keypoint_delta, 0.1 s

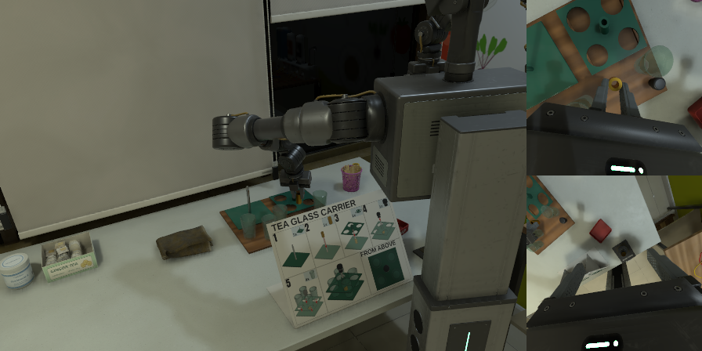R 494 422 1331, 0 100 0, 100 0 7, 110. L 80 796 1415, 10 93 36, 96 0 -27, 21. Base. Camera 913, -3 44 90, 100 7 0

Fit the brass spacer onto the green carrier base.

R500500500 L451478510480501506520501495 B500500500
